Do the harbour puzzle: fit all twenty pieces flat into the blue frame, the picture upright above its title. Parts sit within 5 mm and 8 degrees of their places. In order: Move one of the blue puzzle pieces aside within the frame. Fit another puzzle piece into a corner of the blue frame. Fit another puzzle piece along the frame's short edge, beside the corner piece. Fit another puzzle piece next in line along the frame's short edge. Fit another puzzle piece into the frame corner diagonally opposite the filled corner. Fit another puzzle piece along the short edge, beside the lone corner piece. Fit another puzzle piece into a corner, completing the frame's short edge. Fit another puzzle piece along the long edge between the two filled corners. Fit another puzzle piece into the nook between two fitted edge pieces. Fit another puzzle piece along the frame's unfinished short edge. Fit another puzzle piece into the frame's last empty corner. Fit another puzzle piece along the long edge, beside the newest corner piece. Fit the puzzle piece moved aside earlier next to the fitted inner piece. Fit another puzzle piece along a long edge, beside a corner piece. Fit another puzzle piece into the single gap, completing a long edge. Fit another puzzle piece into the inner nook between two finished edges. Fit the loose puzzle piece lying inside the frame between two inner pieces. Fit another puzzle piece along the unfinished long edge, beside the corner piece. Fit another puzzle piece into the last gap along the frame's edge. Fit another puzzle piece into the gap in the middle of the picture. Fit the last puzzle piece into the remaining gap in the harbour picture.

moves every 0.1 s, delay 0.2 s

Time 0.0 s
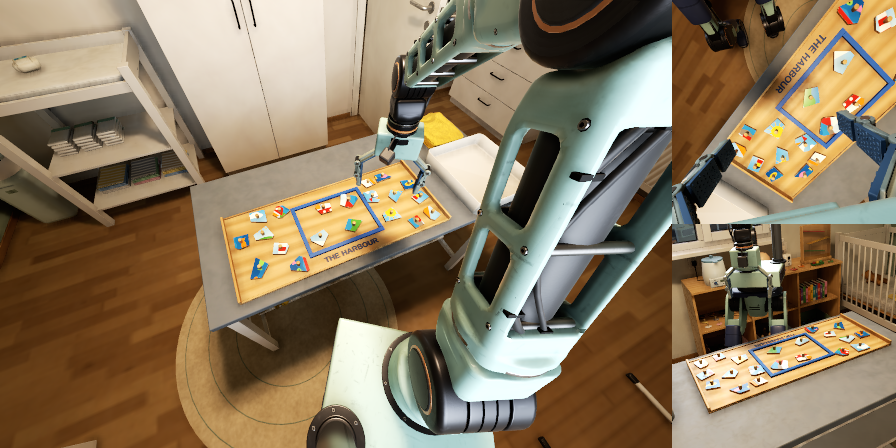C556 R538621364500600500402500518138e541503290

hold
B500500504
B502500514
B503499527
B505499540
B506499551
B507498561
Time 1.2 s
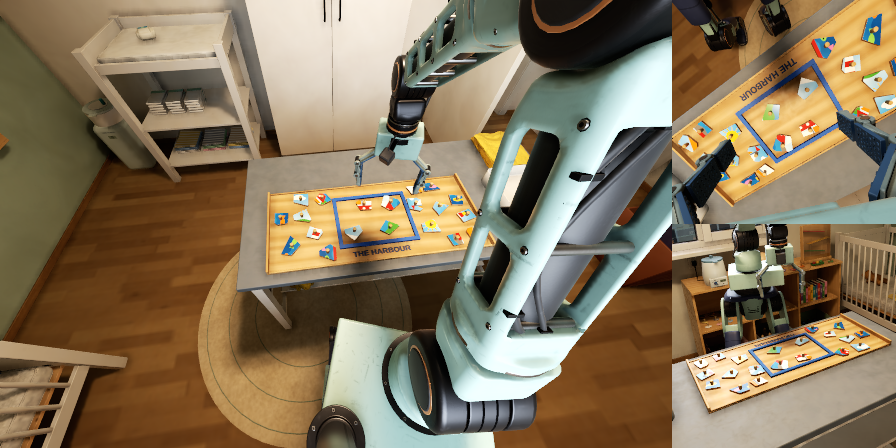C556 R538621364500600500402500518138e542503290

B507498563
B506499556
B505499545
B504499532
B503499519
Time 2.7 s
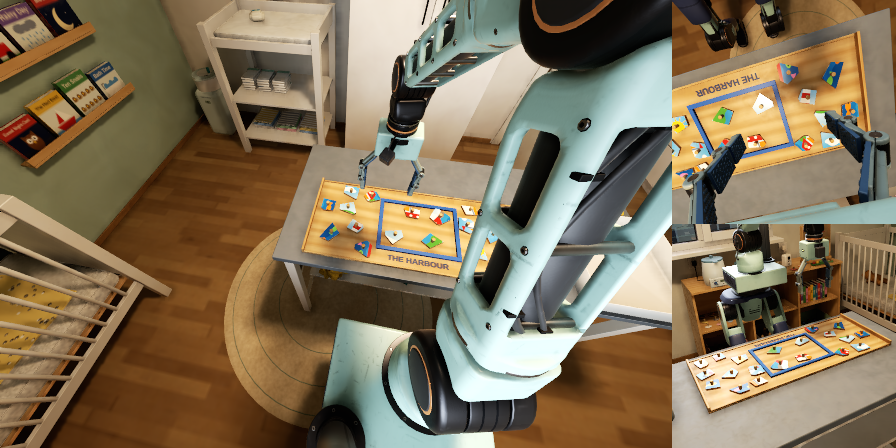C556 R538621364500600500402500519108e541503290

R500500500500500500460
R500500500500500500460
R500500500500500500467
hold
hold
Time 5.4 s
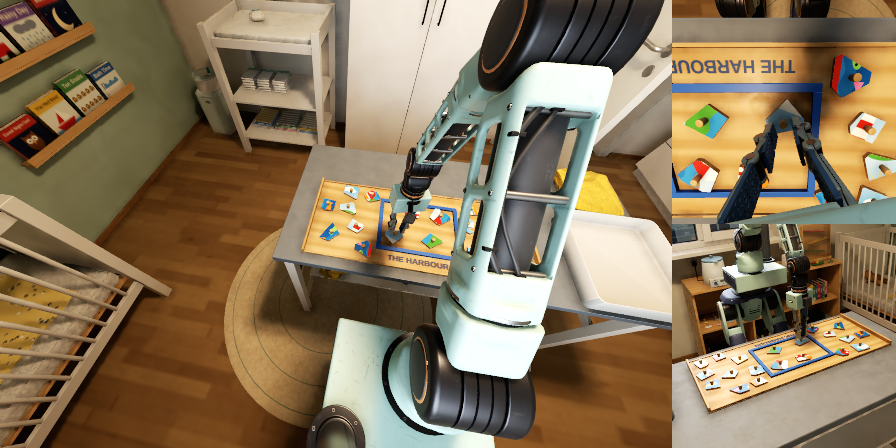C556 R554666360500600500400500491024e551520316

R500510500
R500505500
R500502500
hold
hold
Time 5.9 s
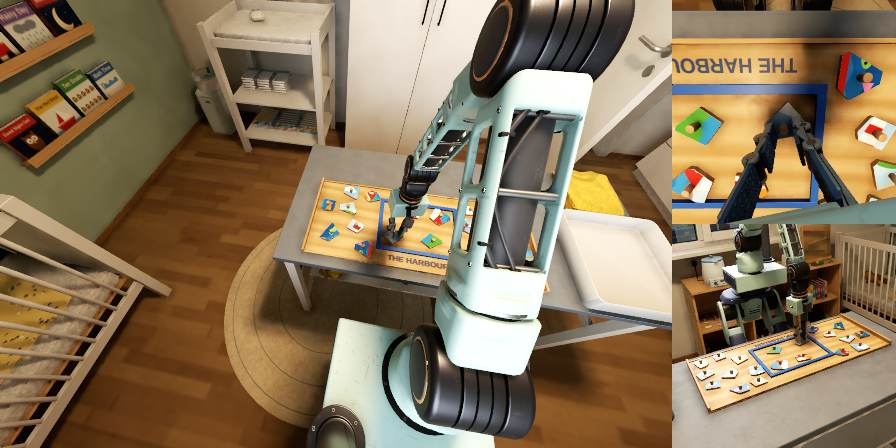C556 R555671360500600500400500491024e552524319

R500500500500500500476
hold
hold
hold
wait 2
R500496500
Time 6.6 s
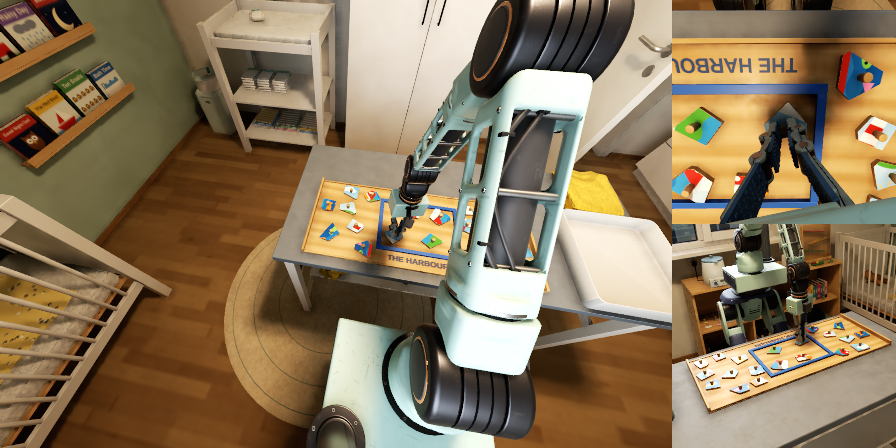C556 R555672360500600500400500491011e552524319

R500488500
R502482498500503500500
R505481497500509500500
R509484496500515500500
R511488495500519500500
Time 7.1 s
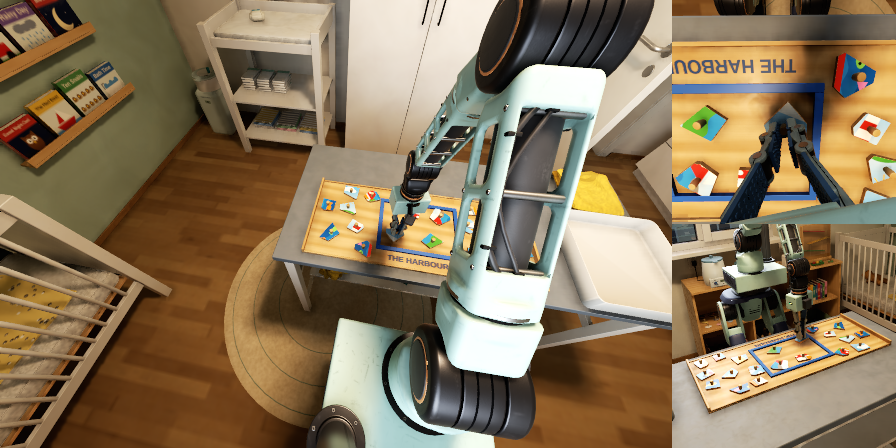C556 R555667360500600500400500493010e551521316

R511493494500522500500
R511498494499523499500
R510502495499521499500
R509506496500517500500
R508512497500511500500
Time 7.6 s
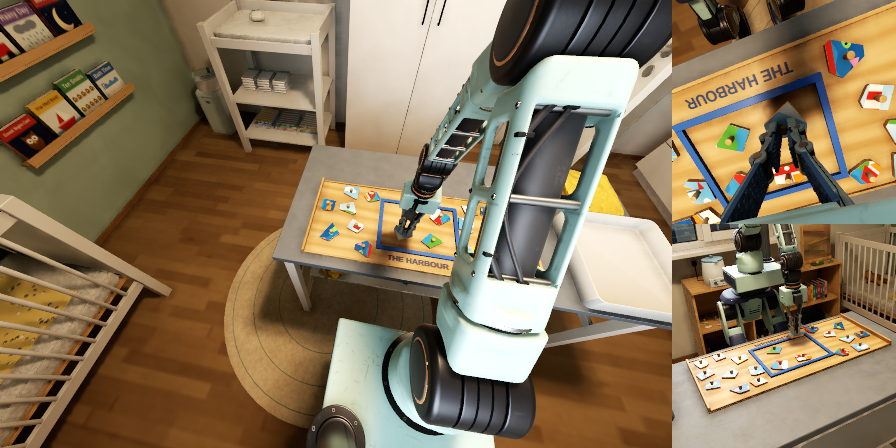C556 R561661357500600500404500529010e550517312

R505517498500505500500
R501515499
R500507500
hold
hold
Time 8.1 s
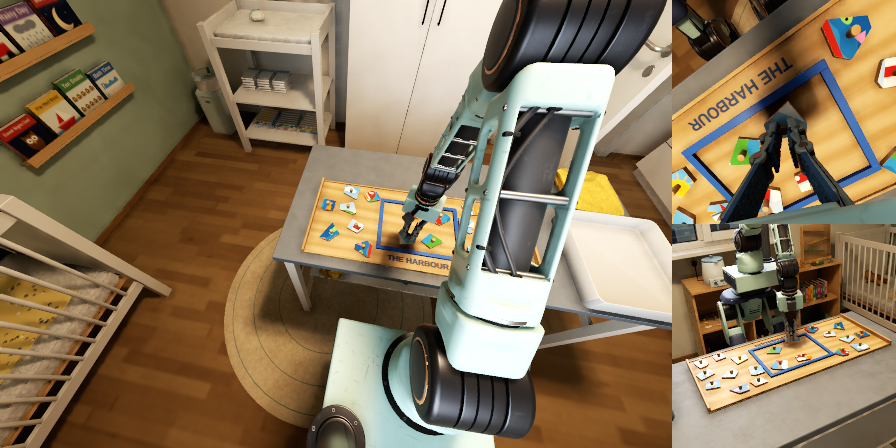C556 R564668356500600500411500546010e551521316

R500501500
R500502499500501500500
R500505500
R500507500
R500507500
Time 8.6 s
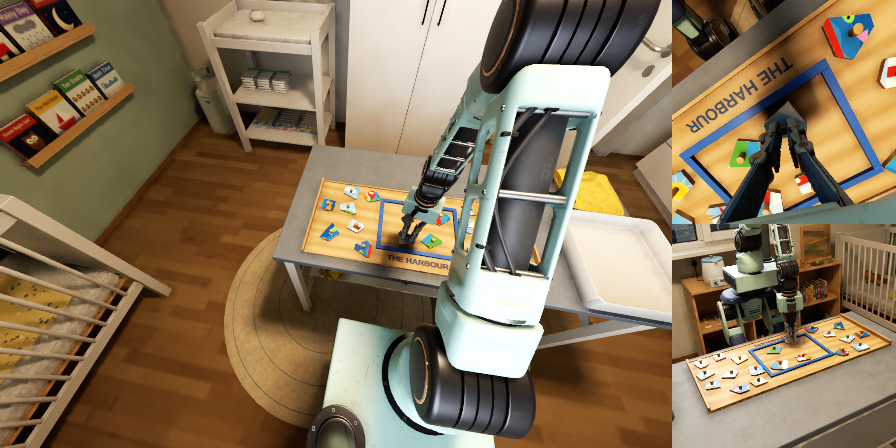C556 R564669356500600500412500547010e551521316

R500505500
hold
hold
hold
R500500500500500500513
hold
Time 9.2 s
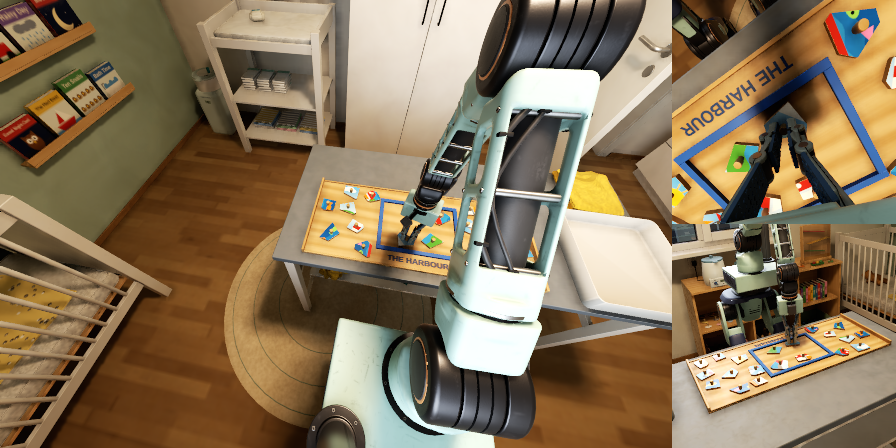C556 R564671356500600500412500547010e552523318

hold
hold
hold
hold
R500491500500499500500
R501482499500498500500
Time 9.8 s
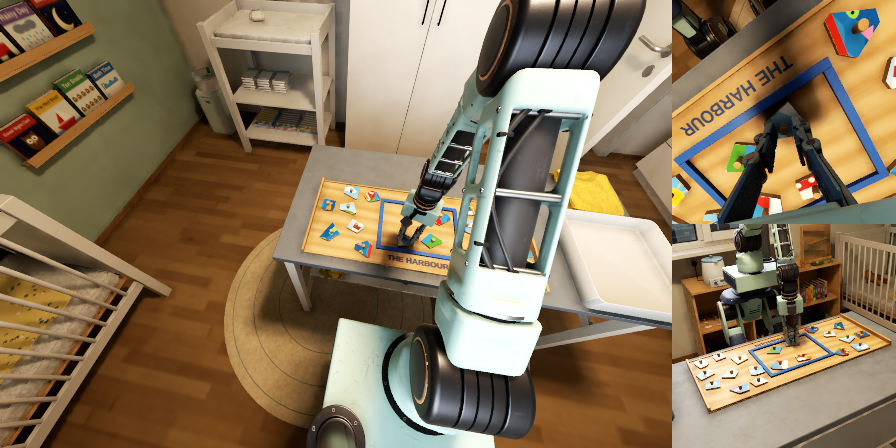C556 R564671356500600500412500547024e552523318

R509482498500493500500
R520487496500486500500
R535492494500481500500
R547494492500479500500
R555498490500477501500
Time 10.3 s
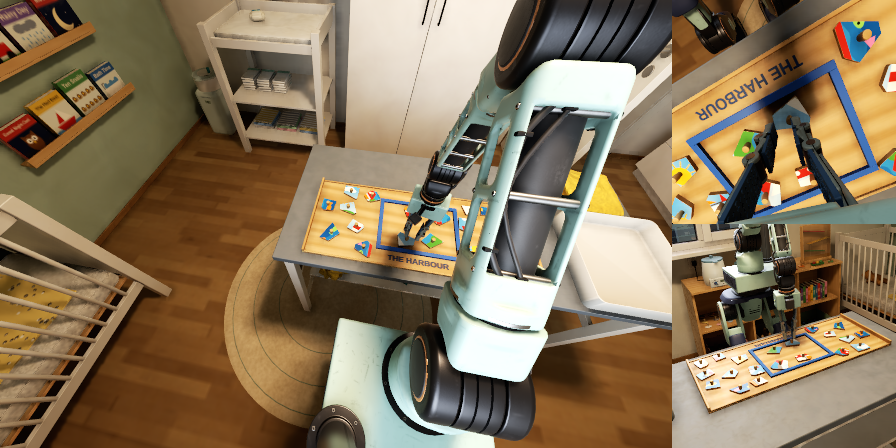C556 R568665355500600500407500536024e554518313

R560500489500475500500
R564500488500476500500
R562500488500477500500
R555501490500480500500
R546501492500484499500
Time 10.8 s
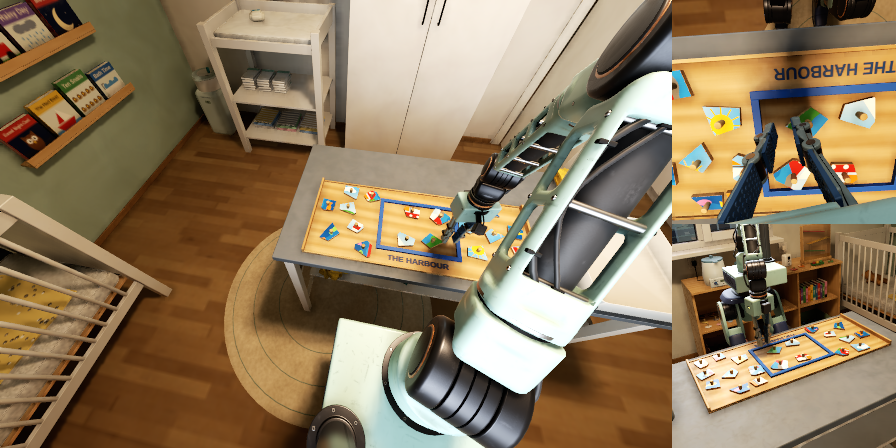C556 R599663350500600500400500493024e576520306

R532505494500489499500
R520508496501493500500
R509507498500496500500
hold
R499500500500500499500
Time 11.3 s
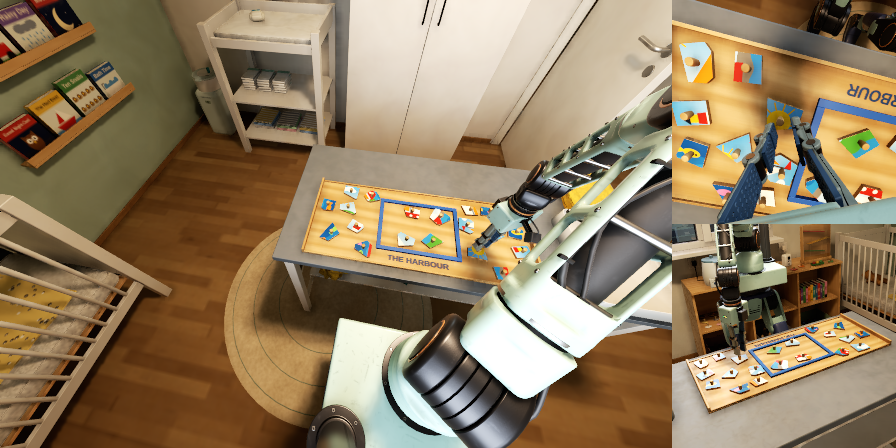C556 R620665345499600500406499467024e591525301

hold
hold
R500506500
R500512499
R500514499
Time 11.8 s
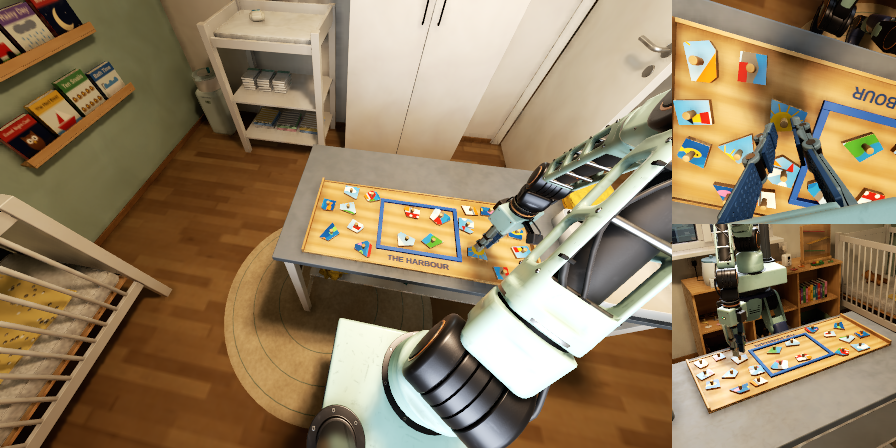C556 R621666345500600500406500465024e591526301

R499511500
R499506500
hold
hold
R500500500500500500476
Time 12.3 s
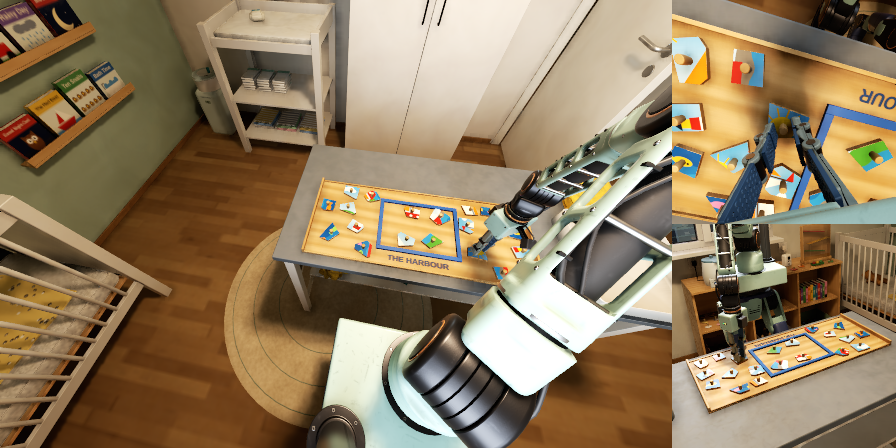C556 R621671345500600500406500465024e593529304

hold
hold
hold
hold
hold
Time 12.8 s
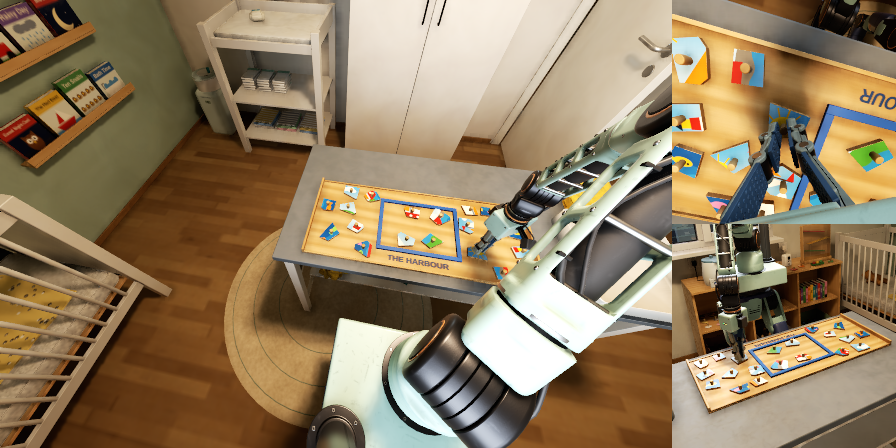C556 R621671345500600500406500465011e593529304

R500498500
R500492500
R499485501500501500500
R494482504500506500500
R487482508500512500500
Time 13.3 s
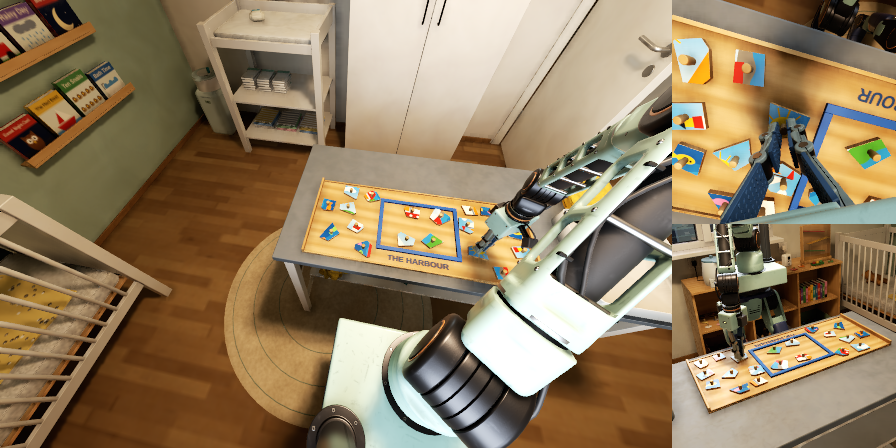C556 R621669345500600500406500466010e592528303

R477486515500517500500
R467490522500521500500
R460496527499524500500
R456498530499527500500
R453500532500528500500
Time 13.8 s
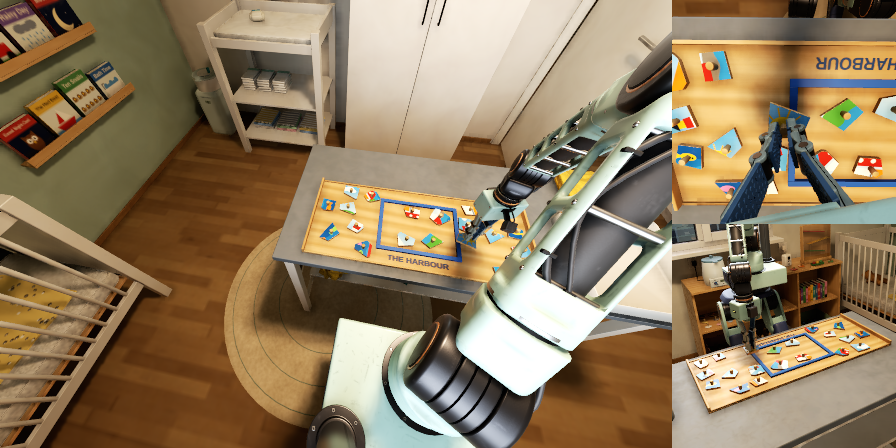C556 R609661353500600501400500495010e582523305

R450500534501530500500
R449500534500531500500
R448500534500532500500
R451501532501530500500
R455500530501528500500
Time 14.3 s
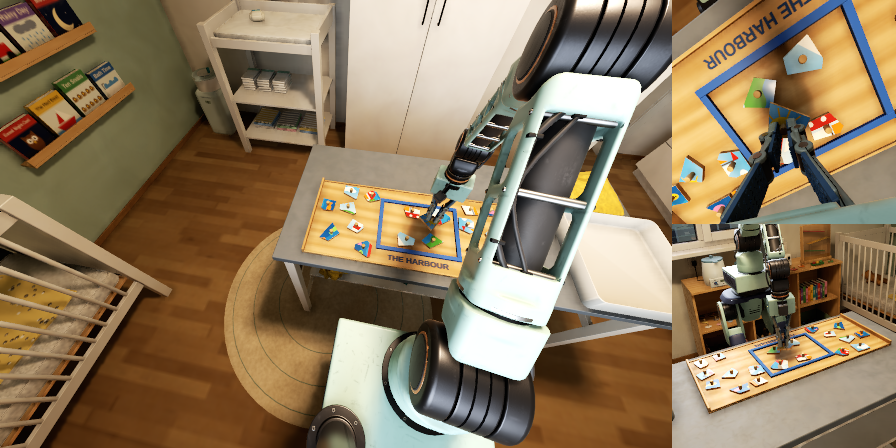C556 R582661371500600500413500549010e562524317

R459500528500525501500
R463501526500523501500
R473505519501519500500
R482510512501514500500
R491515506501508500500
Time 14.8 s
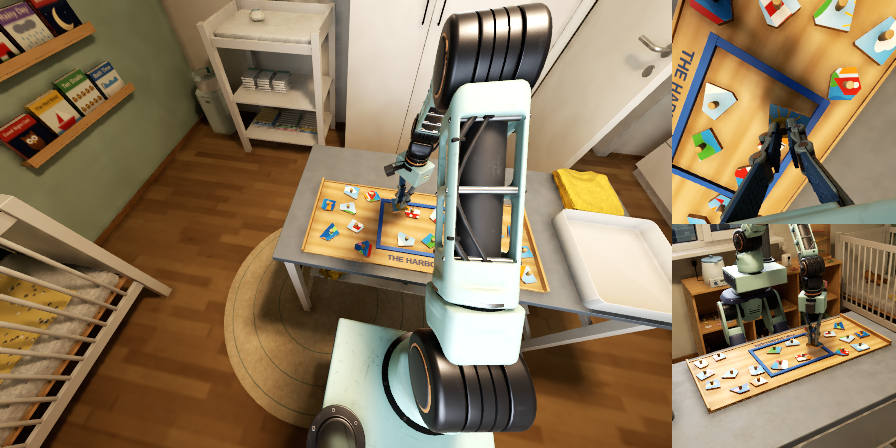C556 R559662386500600500446500584010e543530325

R497517502500503500500
R500512500
hold
hold
hold
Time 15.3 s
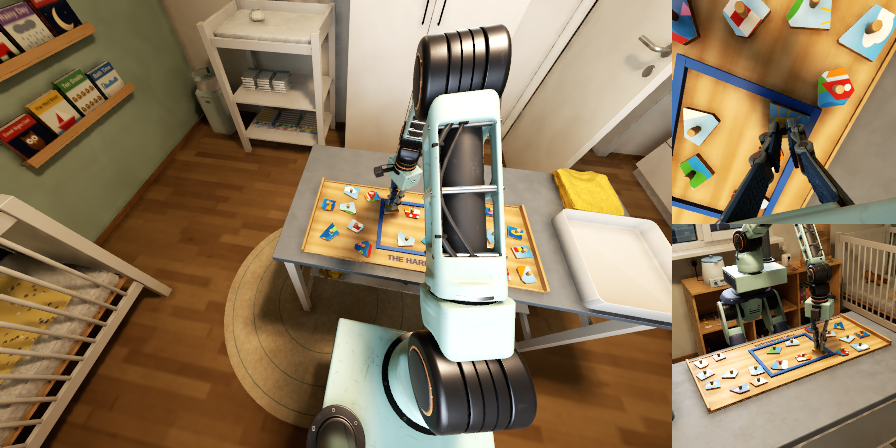C556 R555668388500600500455500589010e539535329

hold
R500500500500501500500
R500502500
R500505500500501500500
R500507500
R500506501
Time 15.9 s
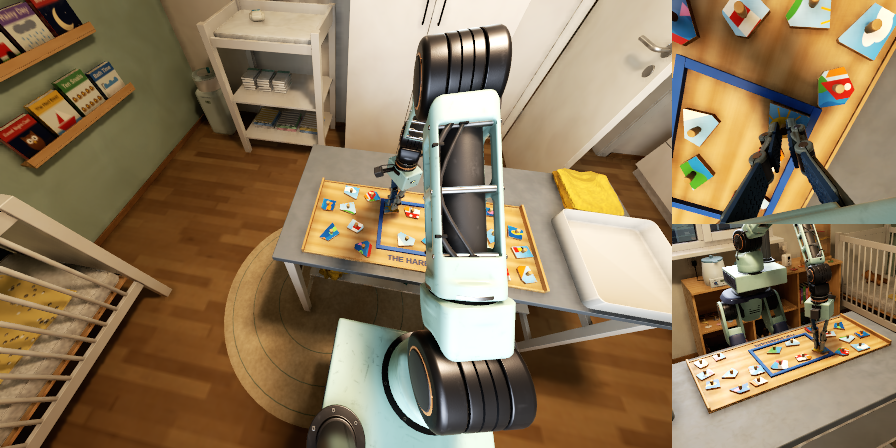C556 R555669388500600500456500590010e539535329

R499505502
hold
hold
R499501500500500500513
hold
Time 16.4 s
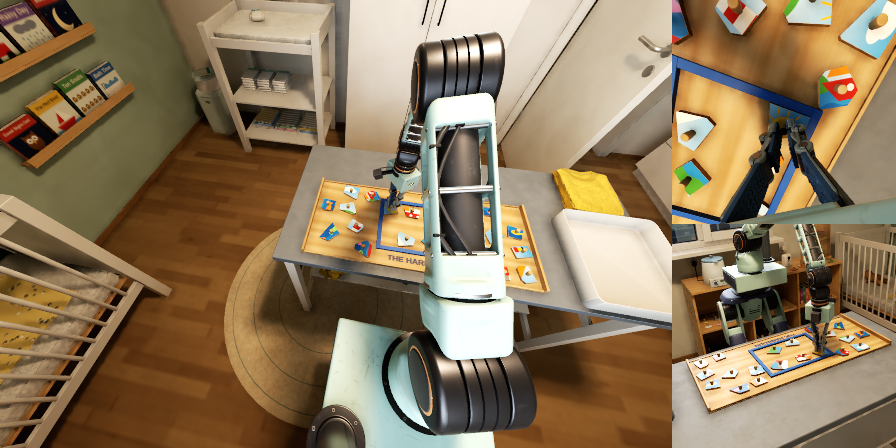C556 R555671389500600500456500590010e539537331

hold
hold
hold
hold
R501490500
R499482500500498500500
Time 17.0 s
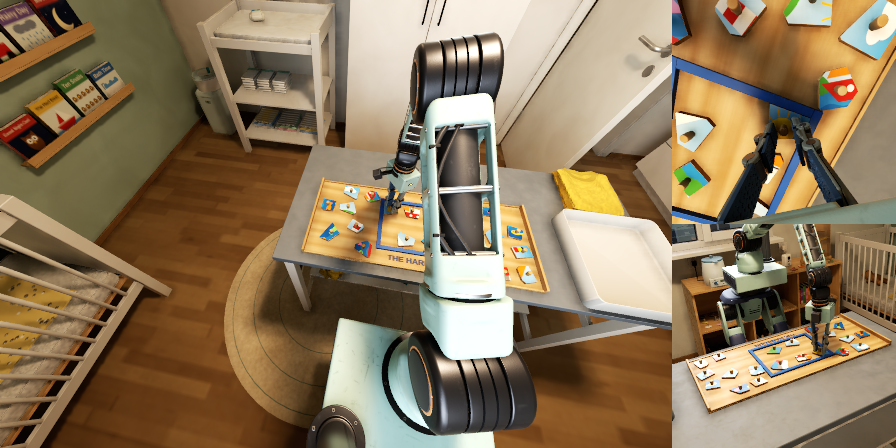C556 R555672389500600500456500590024e539538331

R490481500500491500500
R479486501500484500500
R465492501500479500500
R454496502500475500500
R448498502500473500500
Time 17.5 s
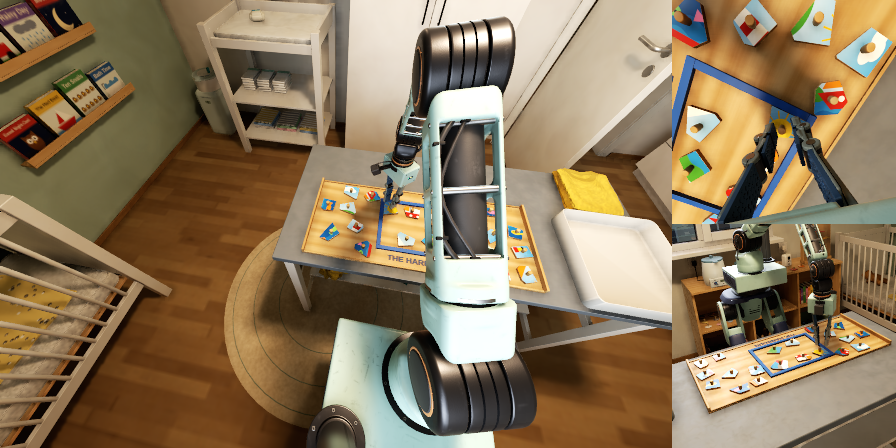C556 R551664389500600500445500583024e538533327

R448499502500473500500
R452500501500476500500
R460502501500480500500
R470506501500485500500
R481509501500491501500
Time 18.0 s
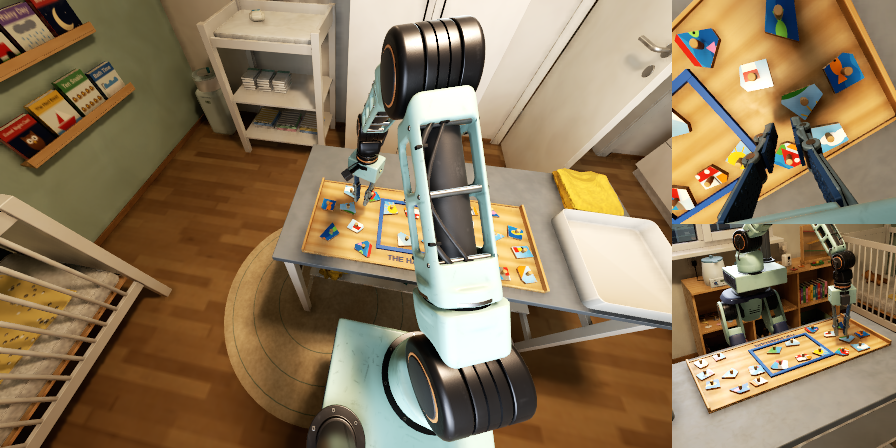C556 R524663390501600500412500548024e528533326

R492507500
hold
R500499500500500500500
hold
hold
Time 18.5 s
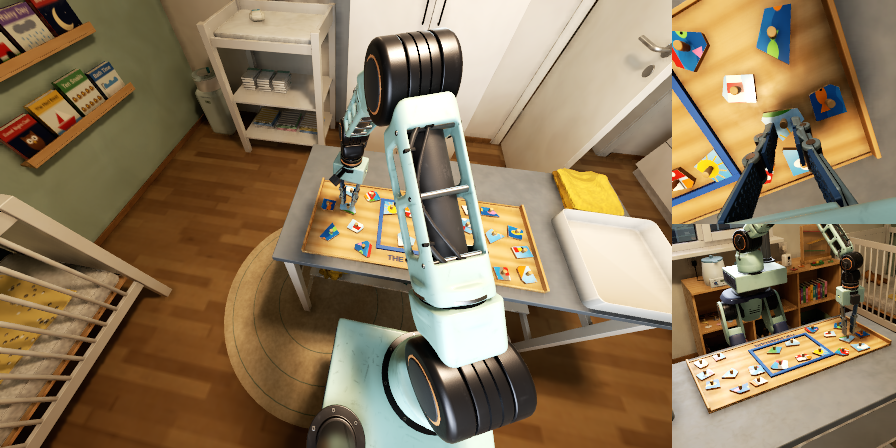C556 R515666390500600500406500534024e525535327

R500507500
R500512500
R500513500
R500510500
R500506499
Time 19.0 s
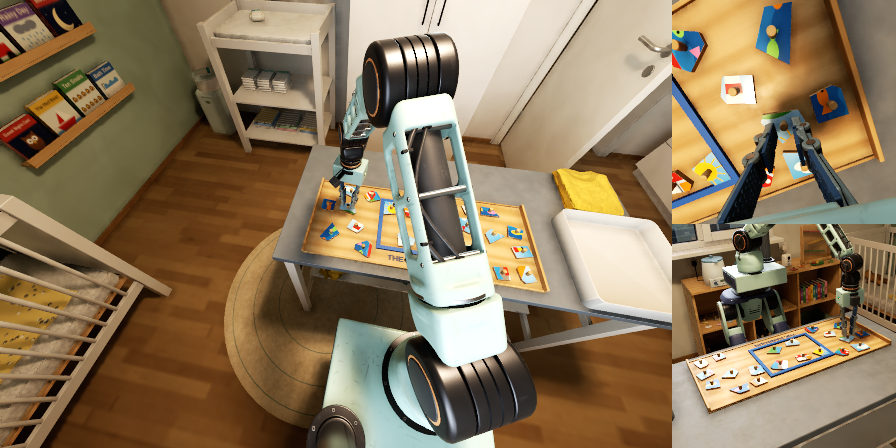C556 R515668390500600500406500534024e524537328

R500502500
hold
hold
R500500500500500500476
hold
hold
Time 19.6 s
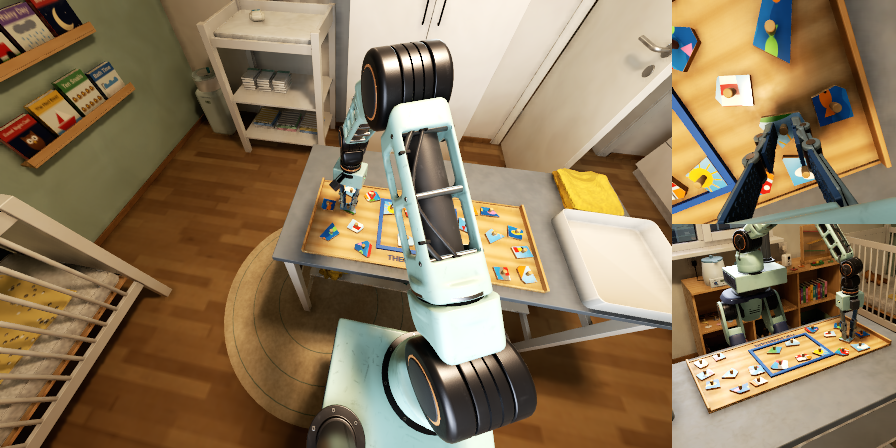C556 R515671390500600500406500534024e524538329

hold
hold
hold
R500496500
R500488500
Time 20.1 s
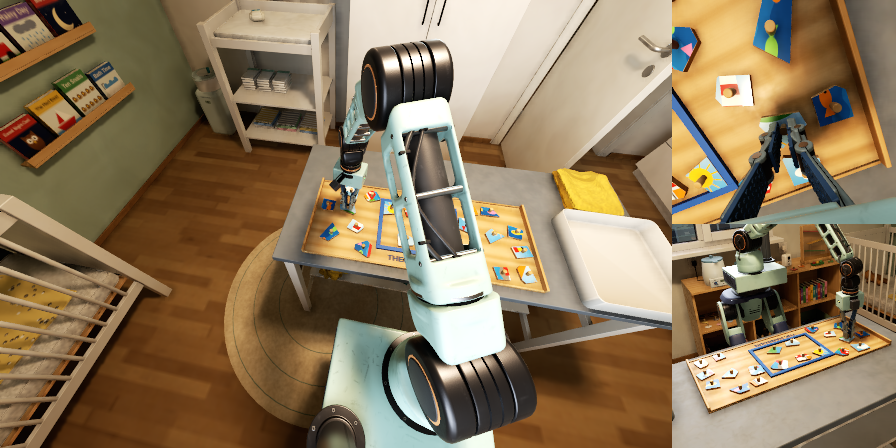C556 R515671390500600500406500534011e524538329

R503482499500501500500
R510481497500502500500
R521484493500502500500
R533488489500503500500
R544493486499504500500
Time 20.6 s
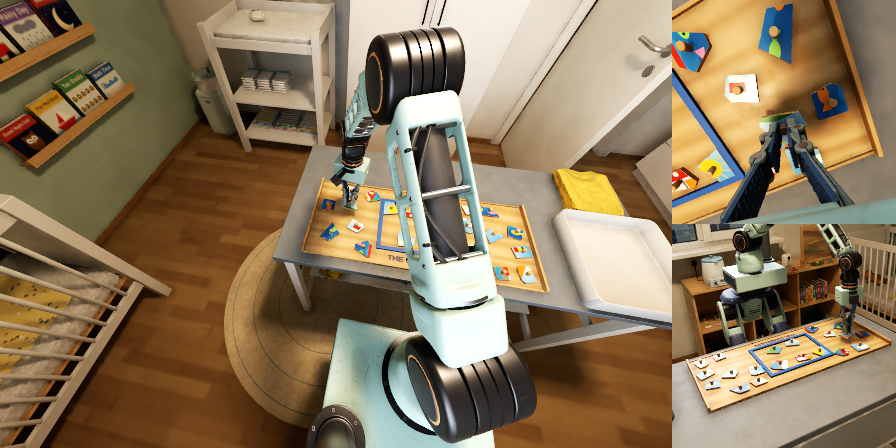C556 R517665389500600501406500535010e526534326

R552498483499503500500
R554500482500503500500
R550500483500504500500
R539502487499503499500
R528507491499503499500
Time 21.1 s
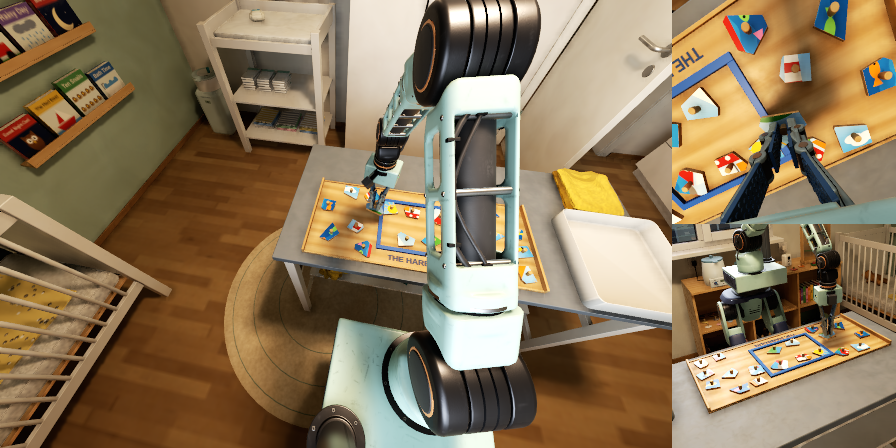C556 R541661381500600501409500541010e539526322

R515512495
R507517498500501500500
R502515499
R500508500
hold
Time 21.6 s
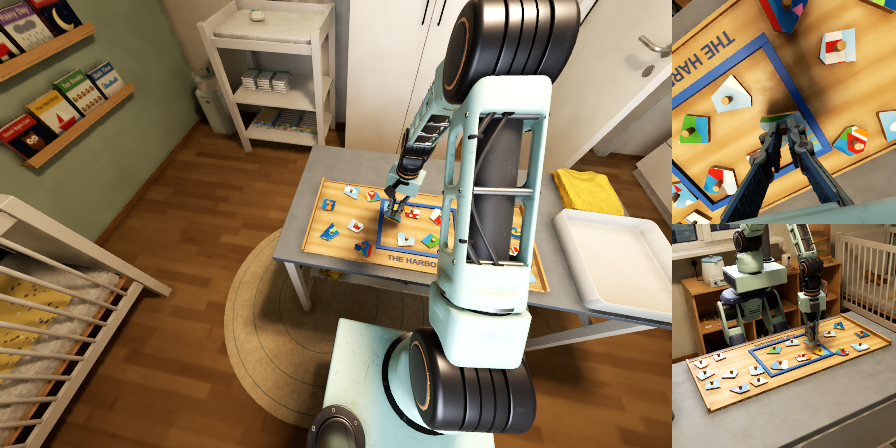C556 R554666377500600500411500545010e546527323

hold
hold
R500500500
R500502500500501500500
R500505500
R500507500
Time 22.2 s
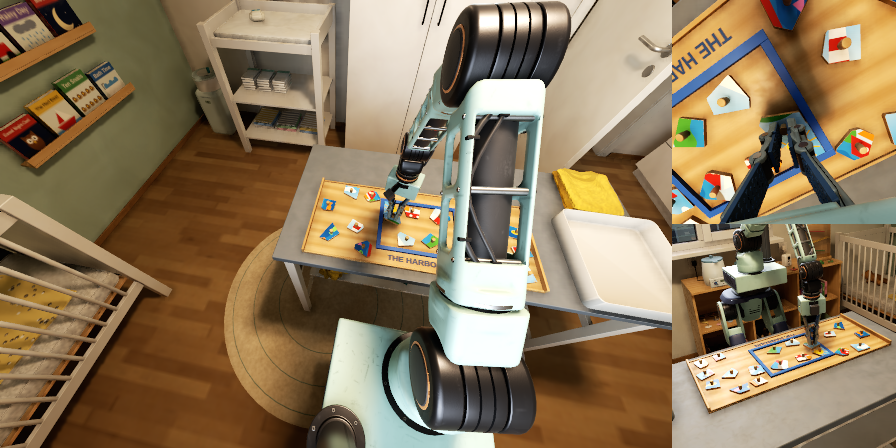C556 R554668377500600500411500545010e546529324

R499506501
R499505501
R499503501
hold
R500500500
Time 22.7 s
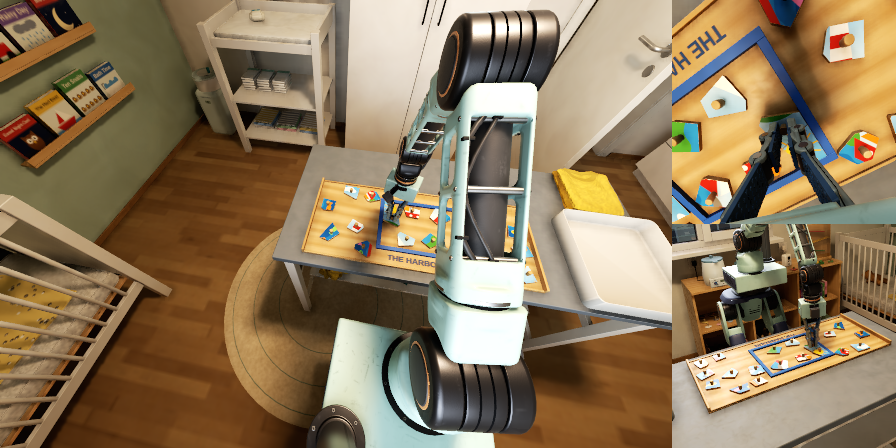C556 R554671377500600500411500546010e546531326

hold
R500500500500500500513
hold
hold
hold
hold
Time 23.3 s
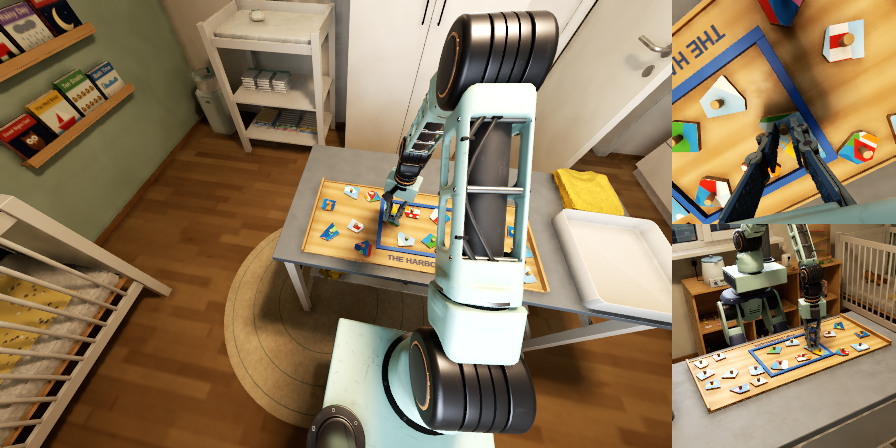C556 R554671377500600500411500546023e546531326

hold
R500491500
R502482499500502500500
R508481494500508500500
R516486487500514500500
R528492479500519500500
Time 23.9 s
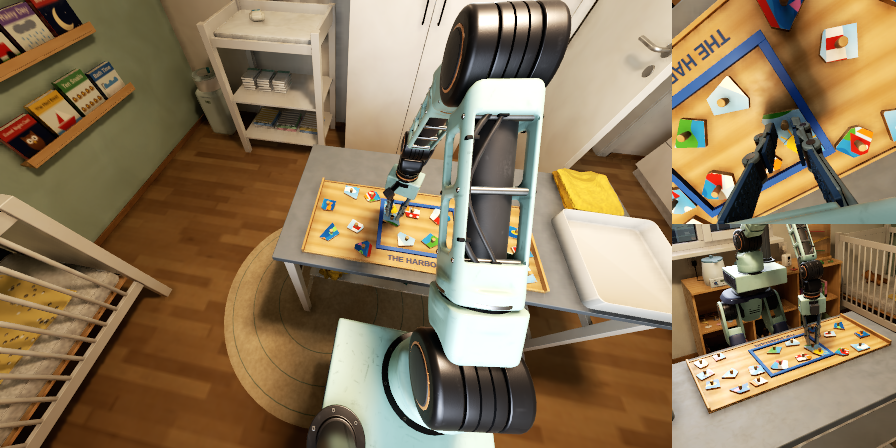C556 R555666377500600500412500548024e545528324

R538495473500522500500
R541498469500523500500
R540500470500522500500
R537500472499520500500
R532501476499517500500
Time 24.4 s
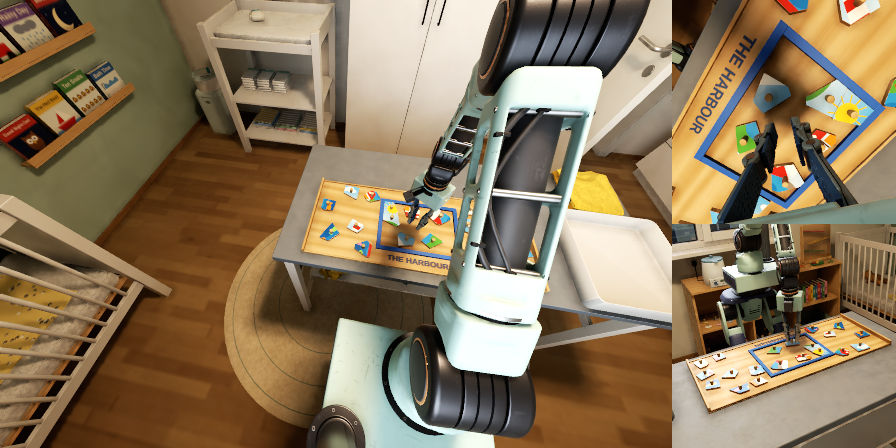C556 R572663363500600501437499577024e551522317

R521505484500512500500
R514508490500508499500
R507506496
R501502499499501500500
hold
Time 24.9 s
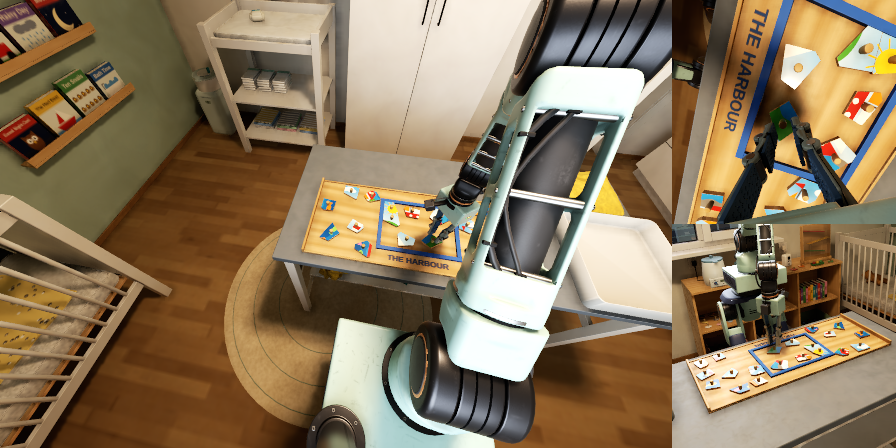C556 R585665354500600501457500590024e559521315

R500500500500500500500
hold
R500501500
R500507500
R500513500
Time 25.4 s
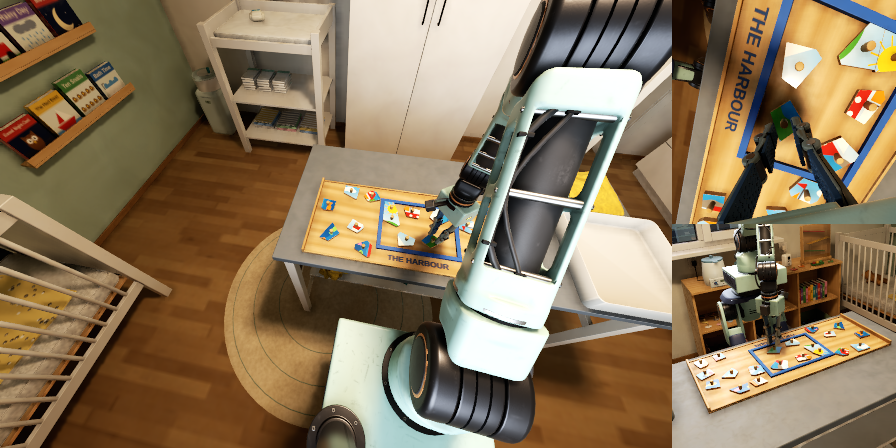C556 R586666354500600500458500591024e559521315

R500513500
R500510500
R500506500
hold
R500500500
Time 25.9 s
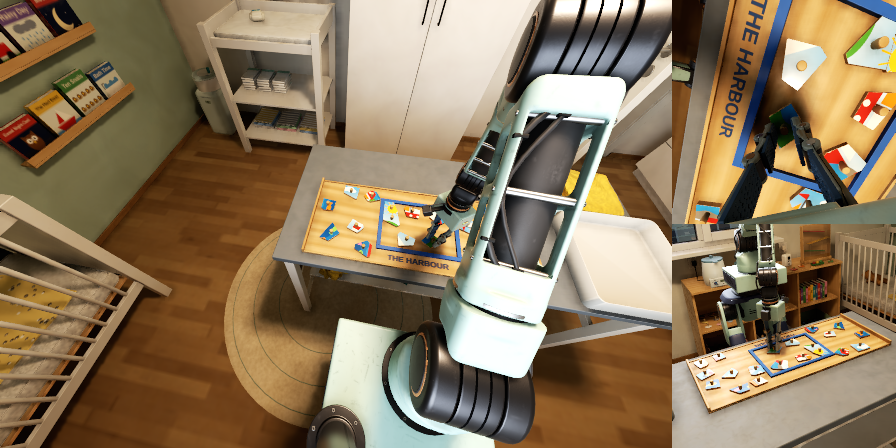C556 R585671354500600500458500591024e560525318

hold
R500500500500500500476
hold
hold
hold
hold
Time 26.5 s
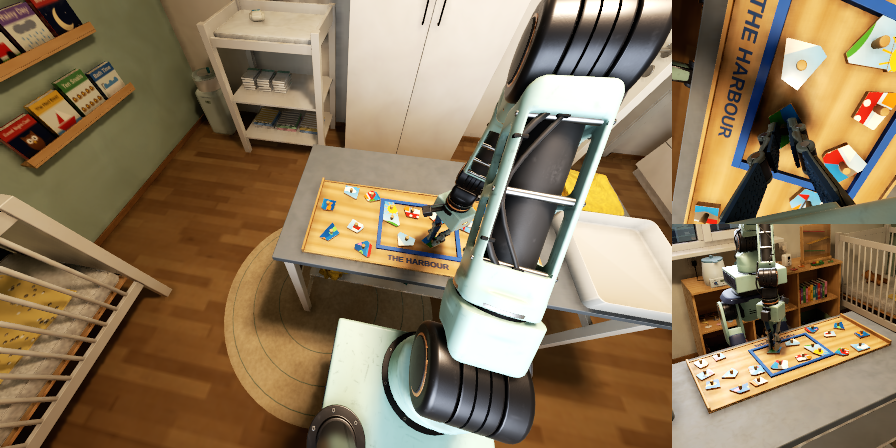C556 R586671354500600500458500591012e561525319

hold
R500499500
R500492500
R499485500500499500500
R495481502500494500500
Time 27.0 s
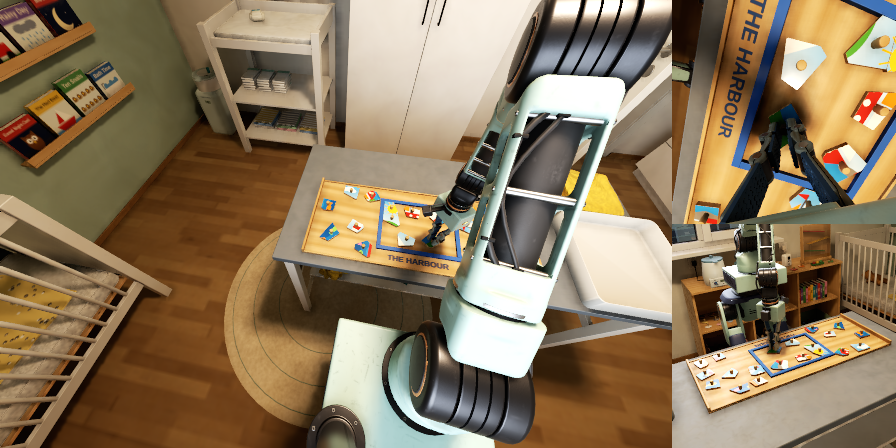C556 R585671354500600500458500591011e561525318

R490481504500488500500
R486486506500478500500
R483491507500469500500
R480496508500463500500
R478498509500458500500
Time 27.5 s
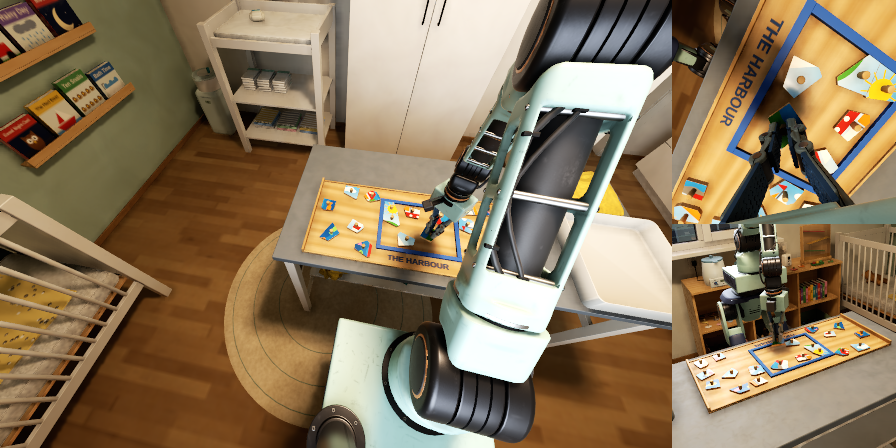C556 R581662356500600500436500577011e557519313

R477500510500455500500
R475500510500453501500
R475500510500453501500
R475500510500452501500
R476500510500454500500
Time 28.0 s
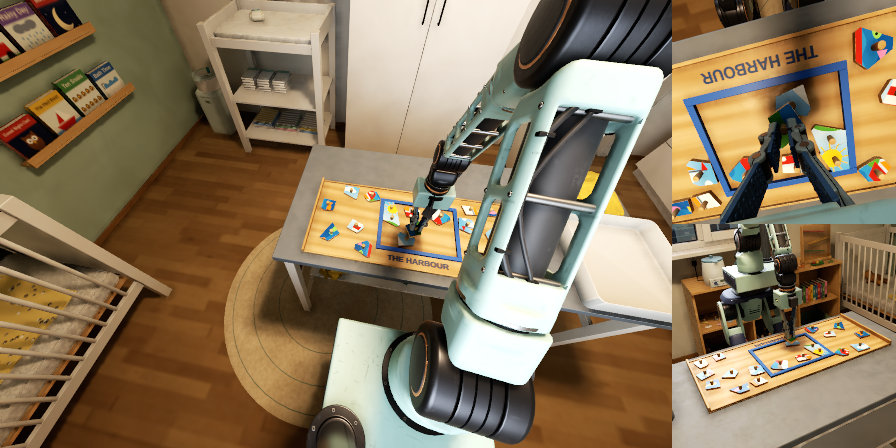C556 R568661361500600500400500505012e558518312

R478500510501457500500
R479500509501460501500
R481501507500465501500
R485505506500475500500
R488509505500484500500
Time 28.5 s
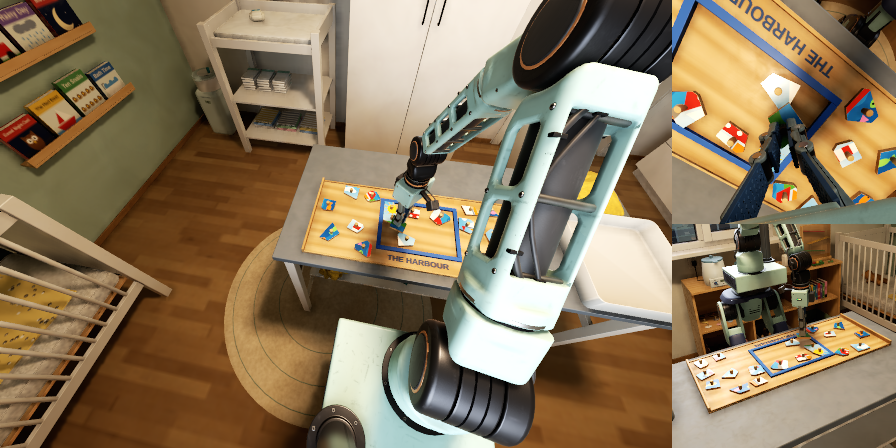C556 R556661366500600501428500430011e560520314

R492514503500492500500
R497517501500497500500
R499512500
hold
hold
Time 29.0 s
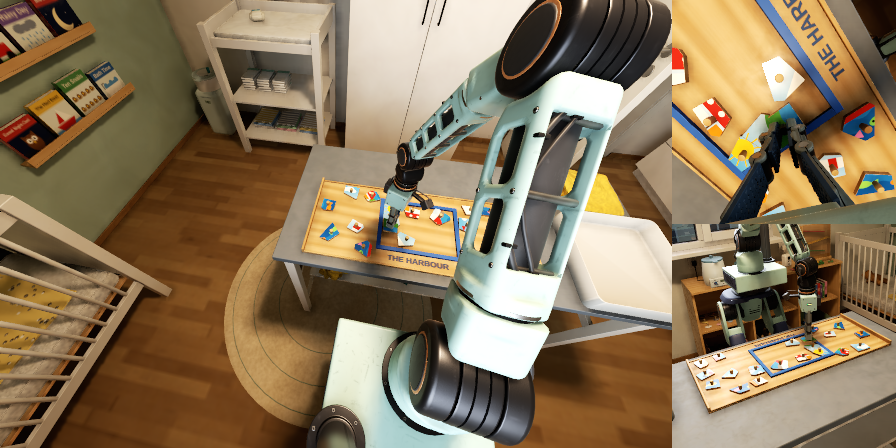C556 R551668367500600500445500416011e559525319

R500500499500503500500
R500501499500505500500
R500503500500504500500
R500504500
R501505500
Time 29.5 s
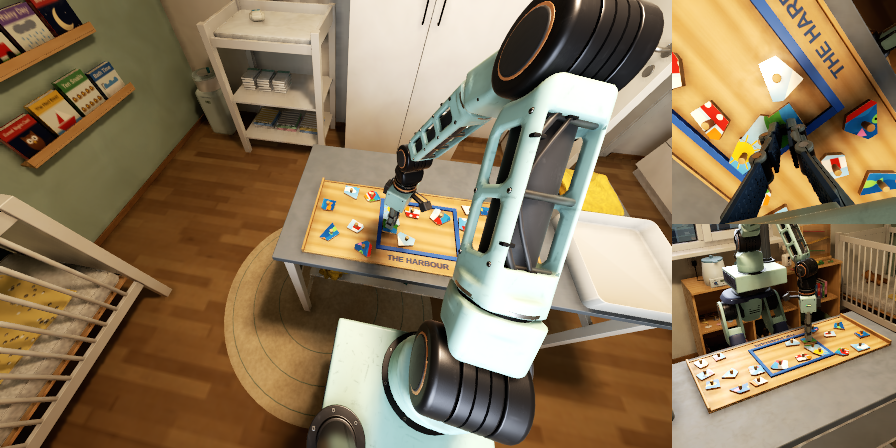C556 R551668367500600500442500419011e559525319

R501506500
R500506501
R499504502
hold
hold
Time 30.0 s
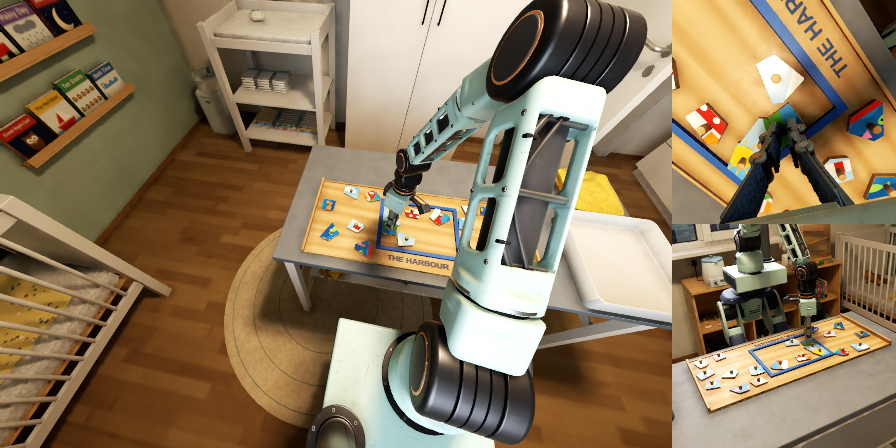C556 R551671368500600500441500419011e559527321

R500501501500500500513
hold
hold
hold
hold
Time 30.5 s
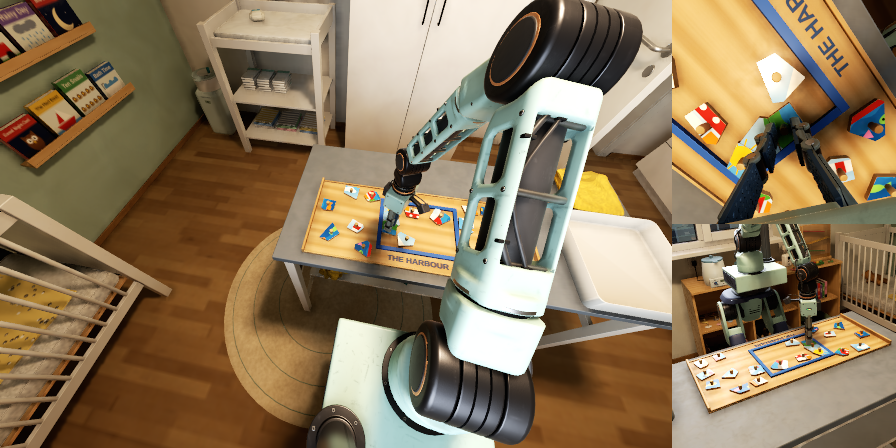C556 R551672368500600500441500419024e559528322

hold
R500490500
R498482501500501500500
R491481504500503500500
R481487508500506500500
R468491515500507500500
